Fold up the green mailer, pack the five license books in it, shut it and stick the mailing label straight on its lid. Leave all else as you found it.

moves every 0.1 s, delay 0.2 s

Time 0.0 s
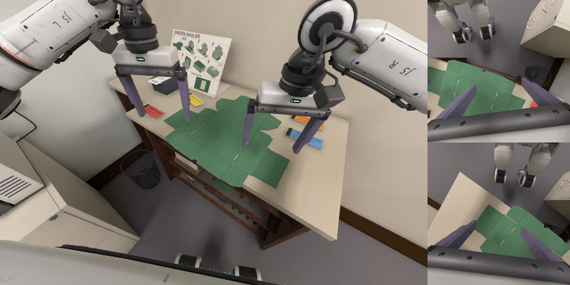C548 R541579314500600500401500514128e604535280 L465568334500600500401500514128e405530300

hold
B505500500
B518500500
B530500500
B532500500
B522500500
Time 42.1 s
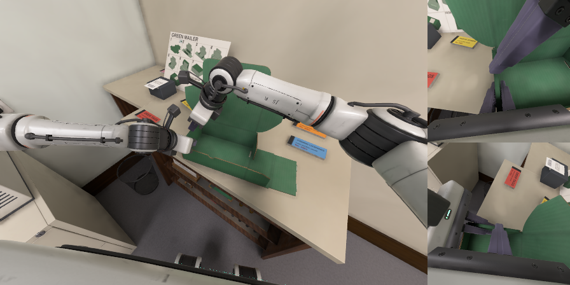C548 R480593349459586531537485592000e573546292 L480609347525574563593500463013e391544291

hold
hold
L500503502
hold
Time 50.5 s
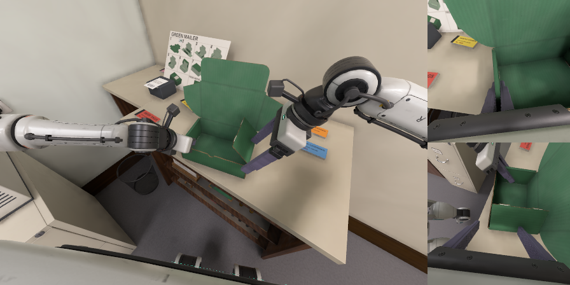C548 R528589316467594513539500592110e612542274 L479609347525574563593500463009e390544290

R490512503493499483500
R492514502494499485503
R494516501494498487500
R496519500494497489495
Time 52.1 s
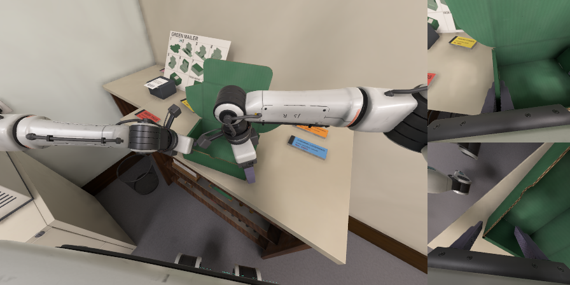C548 R532606315533594511474497597082e582531290 L481609346526574562592500461009e391544291

R514499509505474488500
R514500509505475488490 L492501503
R510502510507475489480
R506503510508475490460
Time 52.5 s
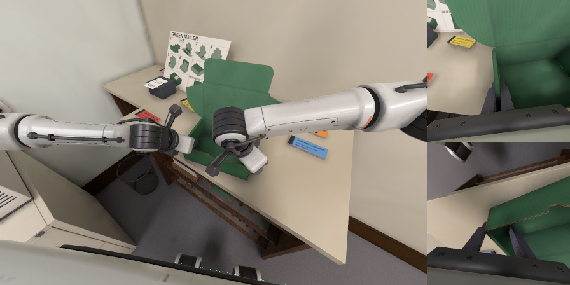C548 R535606319537586535435497576054e582527289 L482609346526574562593499462009e391544291

R502507510507477492500
R498512510506480493500
R497511507502488496500
R498505502500497498485
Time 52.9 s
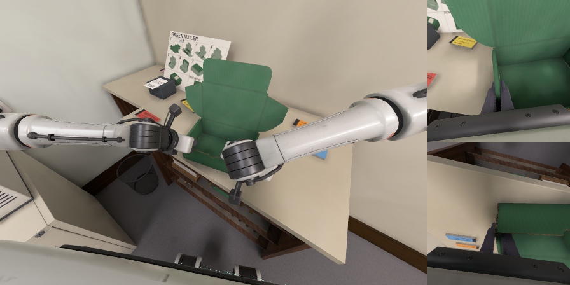C548 R535607323527576560410498543015e585526289 L480609347525574563593500463009e391544291

hold
hold
hold
hold
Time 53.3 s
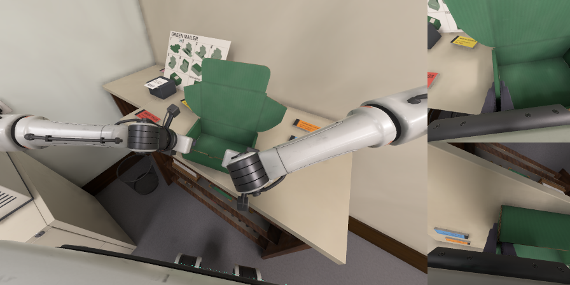C548 R534609324525574562407500537009e584526289 L479609347525574563593500463009e390544290

hold
L501501500499500500517
hold
hold
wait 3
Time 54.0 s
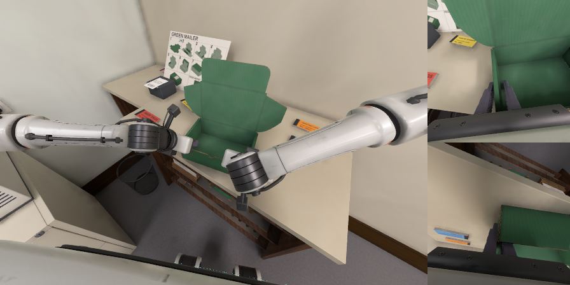C548 R534609324525574562407500538009e584526289 L480610346525574562593500463026e391544290

L500486501
L500462501
L501446499500499500500
L503443498498498499500
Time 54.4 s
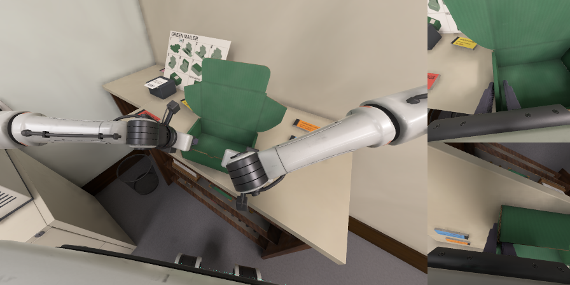C548 R534609324525574562407500538009e584526289 L480602347525574562593500463026e390540290

L511458496492493496496e513475509
L522482492486485493500e527481520
L529498490482480491493
L531502489480478490500
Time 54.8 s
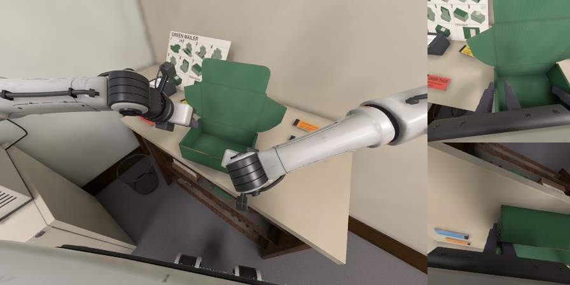C548 R534609324525574562407500538009e584526289 L485584345523579557596490475022e395530294

L532502489480478489496
L532502488480479489500
L532502488480479489497
L532502488481479489500
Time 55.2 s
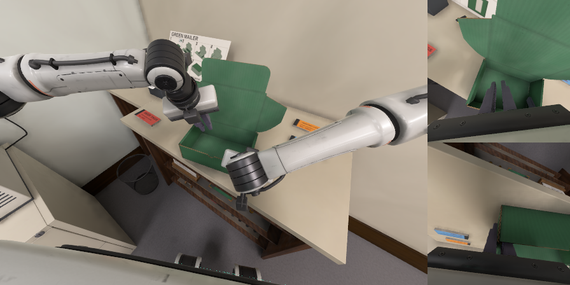C548 R534609324525574562407500538009e584526289 L499585340521590537595473514015e411529303

L532501488481479490500
L533500488481479489500
L534500488481479489496
L534500488481479489500e520508505
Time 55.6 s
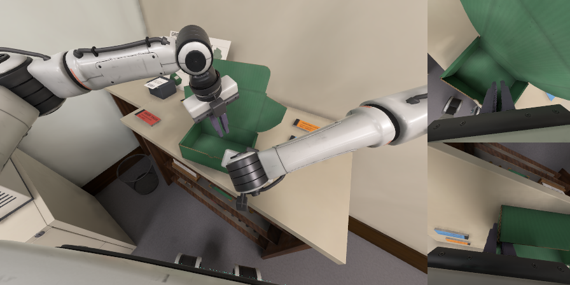C548 R534609324525574562407500538009e584526289 L513585334527595517579468552012e422532307

L534499489481479489494e515507503
L534500489480479489500
L530506491482481490500
L524517493487485492500
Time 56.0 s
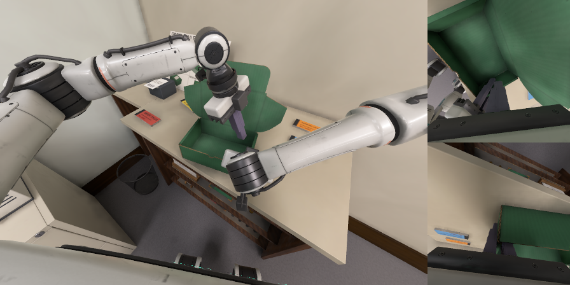C548 R534608324525574562407500538009e584526289 L528585329540592499552478582000e430536309

L514523496492491495500
L504520499496496497500
L499516501
L497520502
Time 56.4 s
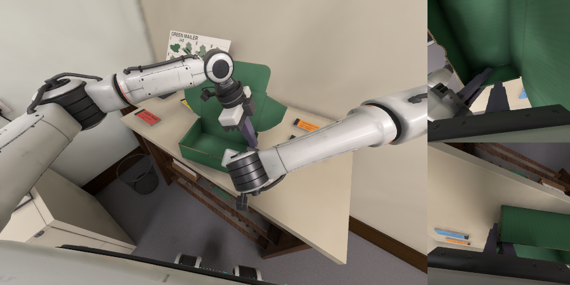C548 R534609324525574562407500538009e584526289 L535592327549587493537486592000e432543309

R500500500500500500514 L496523502
R500500500500500500504
hold
hold
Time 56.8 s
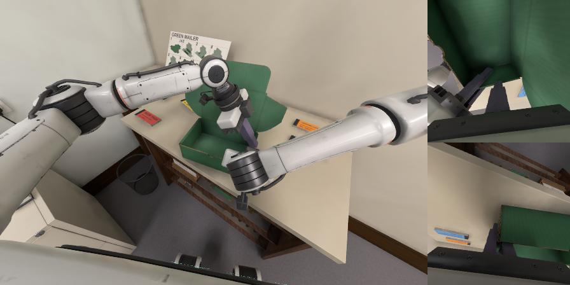C548 R534609325525574562407500538009e584526289 L536592328552585493536485592000e430545309

hold
hold
hold
hold
